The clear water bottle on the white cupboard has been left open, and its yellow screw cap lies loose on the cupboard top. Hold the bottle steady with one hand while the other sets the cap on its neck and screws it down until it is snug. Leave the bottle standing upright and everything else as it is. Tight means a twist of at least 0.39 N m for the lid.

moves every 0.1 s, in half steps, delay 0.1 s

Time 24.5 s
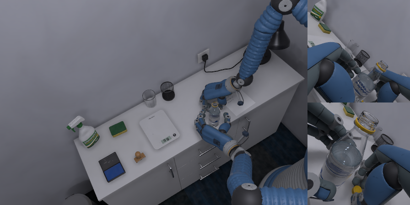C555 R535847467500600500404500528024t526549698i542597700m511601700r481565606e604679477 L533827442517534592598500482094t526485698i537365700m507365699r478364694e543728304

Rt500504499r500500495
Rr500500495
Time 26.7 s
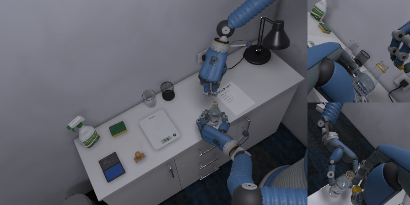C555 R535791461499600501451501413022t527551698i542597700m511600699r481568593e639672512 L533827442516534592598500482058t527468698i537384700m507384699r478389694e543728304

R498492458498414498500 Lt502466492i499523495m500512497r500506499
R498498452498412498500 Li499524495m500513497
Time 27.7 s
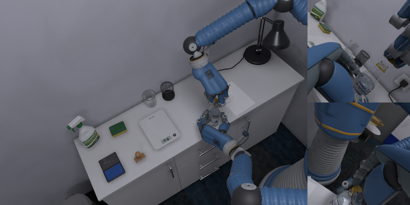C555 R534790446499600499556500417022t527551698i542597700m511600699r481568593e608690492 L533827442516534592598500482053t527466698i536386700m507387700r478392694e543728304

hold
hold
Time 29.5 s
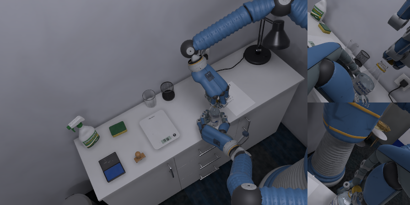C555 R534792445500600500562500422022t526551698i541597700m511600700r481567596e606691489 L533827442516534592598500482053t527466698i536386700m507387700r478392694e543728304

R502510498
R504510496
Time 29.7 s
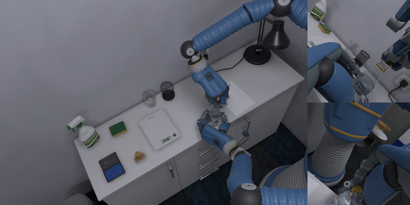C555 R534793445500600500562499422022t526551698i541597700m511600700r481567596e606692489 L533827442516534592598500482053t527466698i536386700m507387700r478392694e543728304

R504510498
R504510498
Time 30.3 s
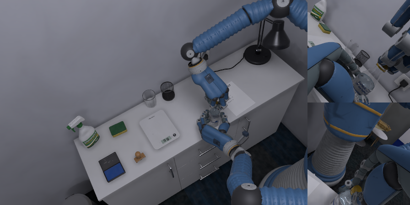C555 R534796445500600500562500422022t526551698i541597700m511600700r481567596e605693489 L533827442516534592598500482053t527465698i536386700m507387700r478392694e543728304

R502510498m499497498
R502510498i500497499r500500499
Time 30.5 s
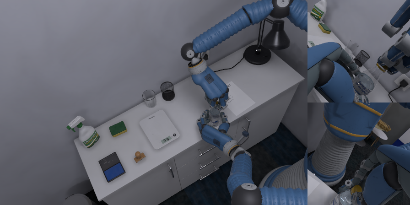C555 R534796445500600500562499422022t526551698i541597700m511600700r481567596e605693489 L533827442516534592598500482053t527465698i536386700m507387700r478392694e543728304

R502510498t501505499m500497499r500501498
hold
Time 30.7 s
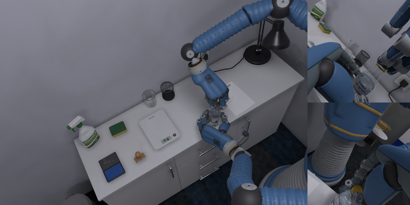C555 R534796445500600500562499422022t526551698i542597699m511600699r481567595e605694489 L533827442516534593598500482053t527465698i536386700m507387700r478392694e543729304

Rr500501498
hold
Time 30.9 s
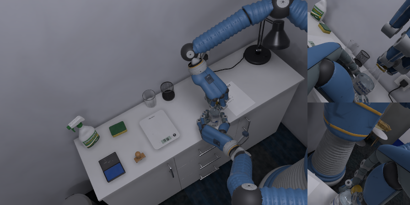C555 R534796445500600500562500422022t527551698i542597699m511600699r481567594e605694489 L533827442516534592598500482053t527465698i536386700m507387700r478392694e543729304

hold
R504506498500514500500t501513497i498493498m499494498r500499501
R504506498500534500500t502525493i498487496m499488496
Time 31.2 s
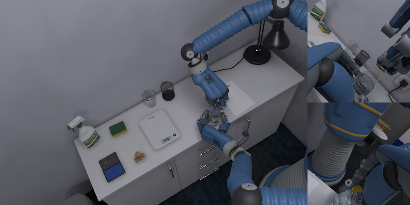C555 R534796445500600500562499422022t527551698i542597699m511600699r481568593e605694489 L533827442516534593598500482053t527465698i536386700m507387700r478392694e543729304

R504508500500572502500t504535488i497482494m499484494r500500499
R504508500500602502500r500501498
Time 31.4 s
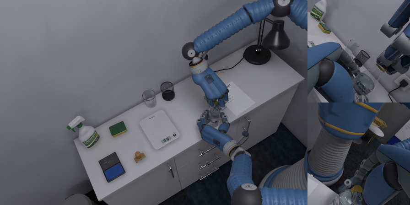C555 R534796445501600500554500416020t526552698i542596699m511598699r481567594e606693491 L533827442517534593598500482053t527465698i536386700m507387700r478392694e543729304

R506506501500622502500m499485494r500502497
R506506499498628502500t504534488
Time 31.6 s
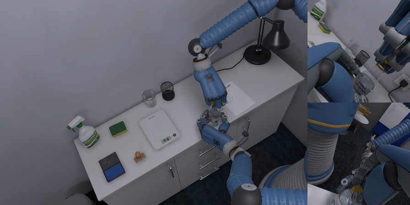C555 R534797445500600501535501406019t527552698i542596699m511598699r481568593e612689497 L533827442517534593598500482053t527465698i536386700m507387700r478392694e543729304

R506506499496626502500r500501498
R504506498496622502500
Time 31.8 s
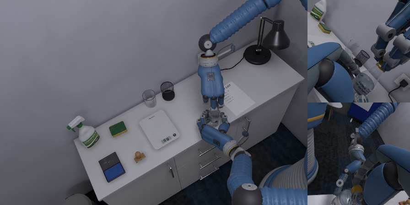C555 R534797445501600502490502401019t527552698i542596699m510598698r481569591e621683503 L533827442517534593598500482053t527465698i536386700m507387700r478392694e543729304

R504506498498618502500
R504506496498616502500
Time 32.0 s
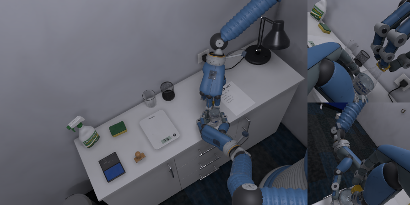C555 R534797445501600501464501407019t527552698i542596699m510598698r481569590e628675506 L533827442517534593598500482053t527465698i536386700m507387700r478392694e543729304

R506506495500612502500
R506506497500602502500
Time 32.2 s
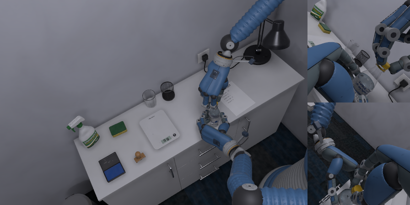C555 R534797444501600499429500430018t526552698i542595699m510597698r481569590e633665502 L533827442517534593598500482053t527465698i536386700m507387700r478392694e543729303

R506506499502594502500
R504506502504588500500
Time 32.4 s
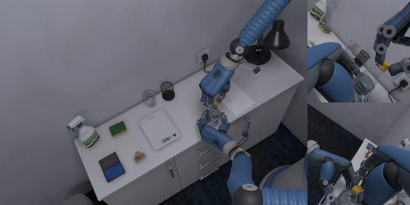C555 R534797444500600498411499454018t526552698i542595699m510598698r481569590e633654492 L533827442517534593598500482053t527465698i536386700m507387700r478392694e543729303

R504506502504582498500
R502506500504580498500
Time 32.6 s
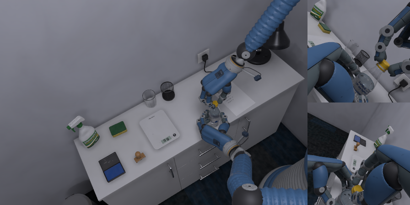C555 R534797444499600498403499477018t526552698i542595699m510598698r481569590e631646480 L533827442517534592598500482053t527465698i536386700m507387700r478392694e543729304

R502504500506578497500e450468292
R502504500506570499500
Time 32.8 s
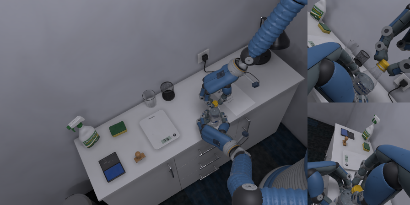C555 R534797444499600498400499494018t526552698i542595699m510598698r481569590e629641464 L533827442517534592598500482053t527465698i536386700m507387700r478392694e543729304

R502504500506556499500e464498339
R504504500504544500500e470508366 Lt500467491i500523494
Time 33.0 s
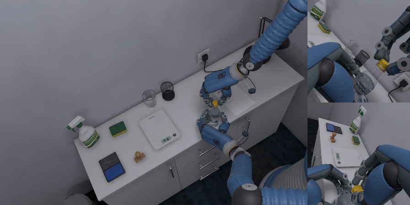C555 R534797444499600498402499520018t526552698i542595699m510597698r481569590e626638450 L533827442517534592598500482053t527465698i536386700m507387700r478392694e543729304

R502504500504534498500e474514388
R502504502502530498500
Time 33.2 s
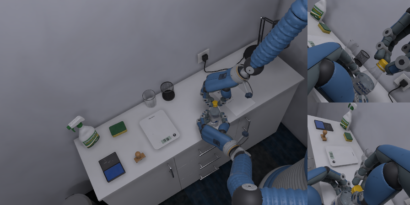C555 R534797444499600499405499532018t526552698i542595699m510597698r481569590e625637439 L533827442517534592598500482053t526465698i536386700m507387700r478392694e543729304

R502504502502530498500e477520394
R504504502502530498500e478526385
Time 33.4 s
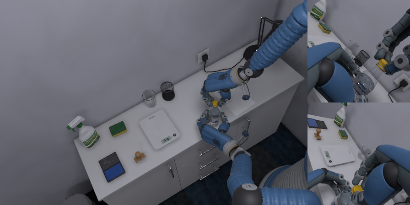C555 R534797444499600499408500540018t526552698i542595699m510597698r481569590e624637431 L533827442517534592598500482053t526465697i537386700m507387700r478392694e543729304

R504504500502530500500
R504504500504530500500e483538377
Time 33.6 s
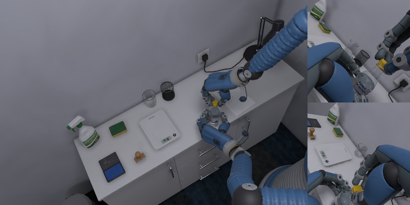C555 R534797444500600499412500548018t526552698i542595699m510597698r481569590e624638423 L533827442517534592598500482053t526465697i537386700m507387700r478392694e543728304

R502504500502528500500e484538391
R502504500502528500500e483534423
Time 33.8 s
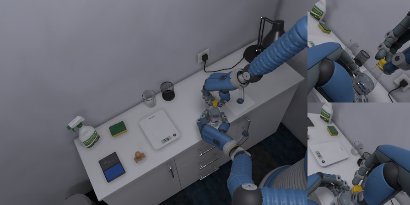C555 R534797444500600499415500553018t526552698i542595699m510597698r481569590e624639414 L533827442517534592598500482053t526465697i537386700m507387700r478392694e543729304

R500502500502526500500e483524463
R502504502502526500500
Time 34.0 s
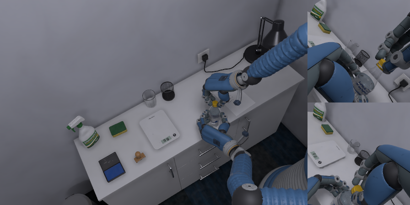C555 R534797444500600499420500560019t526552698i542595699m510597698r481569590e624641407 L533827442517534592598500482053t526465697i537386700m507387700r478392694e543729304

R504504502502524500500
R506504501500524500500
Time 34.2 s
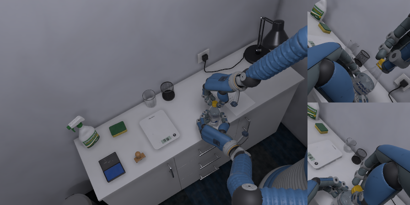C555 R533797444499600500425500566018t526552698i542595699m510597698r481569590e623642405 L533827442517534592598500482053t527465697i537386700m507387700r478392694e543728304

R504504502500524500500
R504504502500524498500
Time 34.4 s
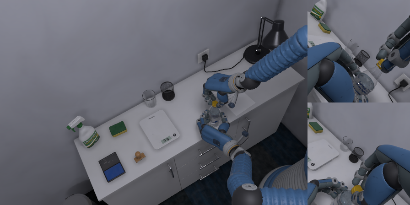C555 R534797444499600500431499572019t526552698i542595699m510597698r481569590e623642407 L533827442517534592598500482053t526465697i537386700m507387700r478392694e543728304

R504504502500524498500
R504504502500524498500
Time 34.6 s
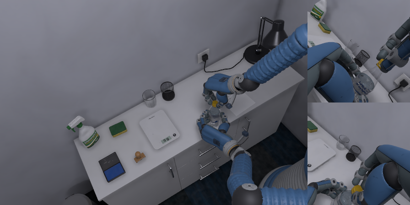C555 R534797444499600501436499577019t526552698i542595699m510597698r481569590e622641409 L533827442517534592598500482053t526465697i537386700m507387700r478392694e543728304

R504504502498524500500
R502504502500538500500
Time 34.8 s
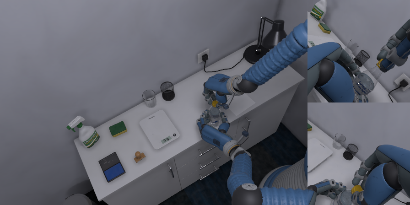C555 R534797444500600501440499580019t526552698i542595699m510597698r481569590e622642412 L533827442517534592598500482053t526465697i537386700m507387700r478392694e543728304

R500502502500568500500
R500504502500600500500e434562526
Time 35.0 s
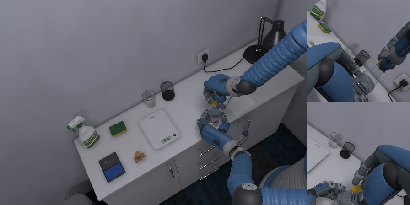C555 R534797444499600500447499585019t526552698i542595699m510597698r481569590e621642413 L533826442517534592598500482053t526465697i537386700m507387700r478392694e543728304

R502504500498618498500t504535487i496483494m500487495e422580521
R504504498498624498500e413592538
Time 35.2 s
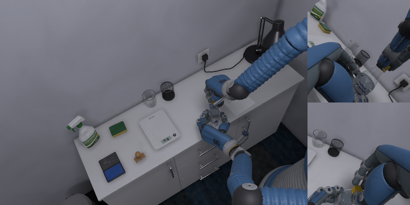C555 R533797445499600501478499598019t526552698i542595699m510598699r481569590e617645415 L533826442517534592598500482053t527465697i537386700m507387700r478392693e543728304

R503504494498624498500e405606587
R504504496498626498500e403622635
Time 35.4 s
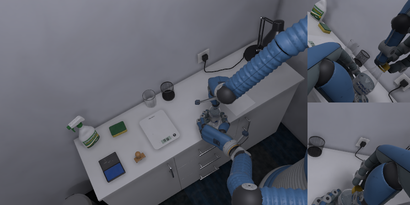C555 R533797444499600501514499599019t526552698i541596699m510598699r481569590e612651416 L533826442517534592598500482053t526465697i537386700m507387700r478392693e543728304

R502504502496630498500e408640667
R503504508496634500500e420648666
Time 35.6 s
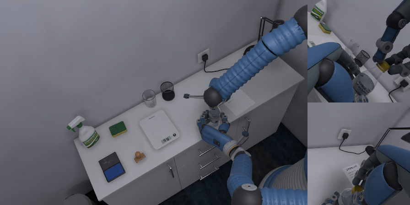C555 R533797443499600502548499588019t525552698i541596699m510598699r481569590e604659424 L533826441516534592598500482053t526465697i537386700m507387700r478392694e543728304

R503504510494636501500e436646646
R505504508494632501500t509534488m500482493e456630622
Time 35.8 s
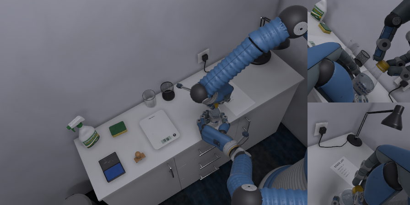C555 R533797444500600502571499570019t522553697i541595699m511600700r481569590e598669436 L533826441517534592598500482053t526466697i537387700m507387700r478392694e543728304

R507502505494598501500e473594583
R506502501t517533489i498487495m499480492
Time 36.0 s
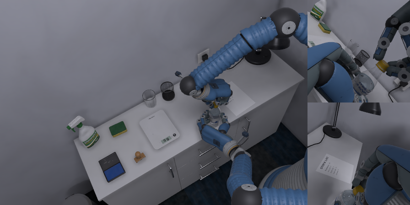C555 R533797445501600502595499531017t515554696i541592698m512602700r481569590e594679446 L533826441517534592598500482053t525465697i537387700m507387700r478392694e543728304

Rt520533489
Rt522534489
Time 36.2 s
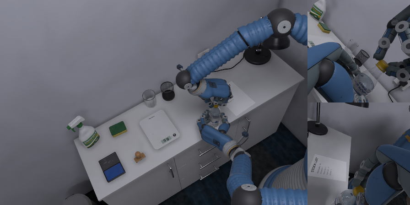C555 R533797445501600501599499517016t513554696i541590698m512602700r481569590e593683452 L533826442518534592598500481053t525465697i537387700m507387700r478392694e543728303

R502502496498504502500
Rt523534489m498479492
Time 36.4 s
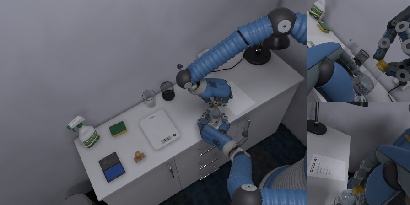C555 R534797445501600500599499517016t514554696i542590698m512602700r481569590e593683453 L534826441518534592598500481053t525465697i537387700m507387700r478392694e543728303

R502502498
Rt524534488m498479491 Lt503467493m500512496r501505499
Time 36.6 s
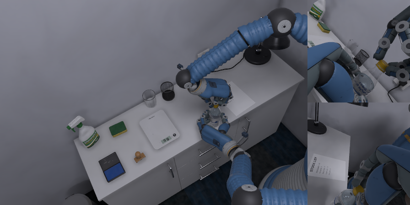C555 R533797445501600500599499517017t515554696i542590698m512602700r481569590e593683453 L534826441518534592598500481053t525465697i537386700m507387700r478392694e543728303

Rt514519495i498494498m499488496 Lt501482497i500512498m500507498r500503499
Rt499502500i500499500m500498500 Lt500498500i500501500m500501500r500501500
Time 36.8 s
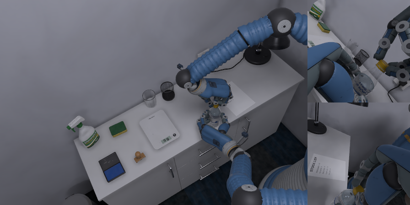C555 R533797445501600500599499517017t517553697i542590698m512602700r481569590e593683453 L534826441518534592598500481053t525465697i537387700m507387700r478392694e543728303

Rt489499499i501503500m500501500 Lt500501500i500498500m500498500r500498500
Rt490497499i501504500m500502500 Lt500501500i500497500m500497500r500497500
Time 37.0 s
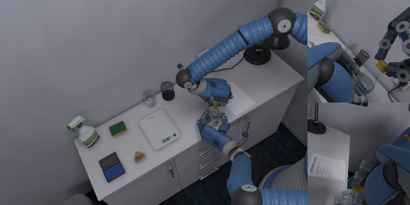C555 R533797445501600500599499516018t522552698i541590698m512603700r481569590e593683453 L533826441517534592598500481056t525468698i537386700m507386700r478392694e543728303

Rt494497498i500505500m500503499 Lt500501500i500496500m500496500r500495500
Rt500493499i500510501m500506499r500499503 Lt500505500i500493500m500492500r500492500
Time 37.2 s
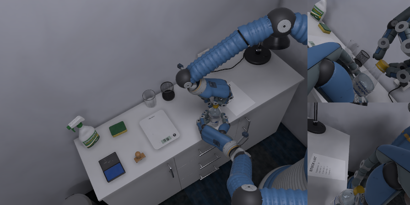C555 R533797445501600500599499515021t517551697i542592697m512605700r481569590e593683453 L533826441517534592598500482059t525469698i537384700m507384700r478391694e543728303

Rt507488501i500517502m499509500r500498508 Lt501514500i500486500m500486500r500482500
Rt509491502i500518502m499504500r500498508 Li500488500r500483500
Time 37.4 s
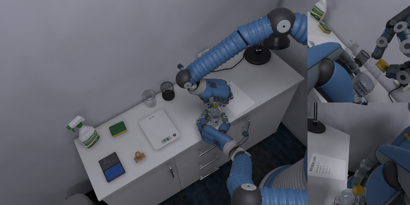C555 R533798445501600500599499515031t516547696i542598698m512608699r481568592e593684453 L533827442517534592598500482066t525472698i537379700m507379700r478385694e543728304

Rt508496501i500510501m499500500r500499509 Lt501507500i500493500r500487500
Rt505500501i500501501m500497500r500498508
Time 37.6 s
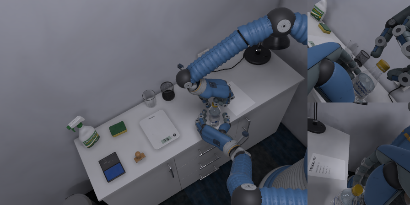C555 R533798445500600500599500515046t522540698i542611699m511612700r481567598e593683453 L533826442517534593598500482086t526482698i537370700m507370700r478372694e543728304

Rr500498507
Ri500498500
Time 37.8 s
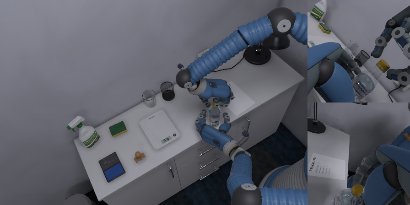C555 R533798445500600500599500515045t525540698i542611700m511610700r482566602e593683453 L533826442516534593598500482086t526482698i537370700m507369700r478369694e543728304

R504490500r500499502 L501494492
R504472500r500500501e495520512 L498488476
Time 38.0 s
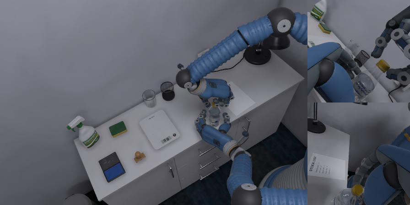C555 R533798445500600500599500515043t526540698i542609700m511610700r482565606e593683453 L533827442517534593598500482086t526481698i537370700m507369700r478369694e543728304

R508448499e502506520 L494480454
R514422499 L488472433
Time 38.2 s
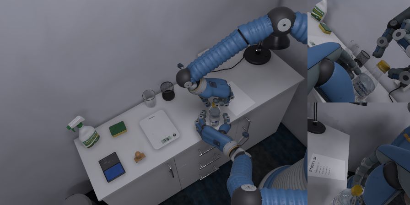C555 R533796444500600500599500515043t526540698i542609700m511610700r482564606e594683453 L533826440516534593598500483086t526481698i537370700m507369700r478369694e543728303

R530410497 L487466417
R546406494 L486462407
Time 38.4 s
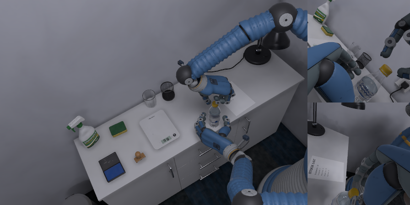C555 R534790445500600500599500515043t526540698i542609700m511610700r482565606e595681456 L532824434516535592599500483086t526481698i537370700m507369700r478369694e543726299

R562412493 L486462407
R564422492 L487466415
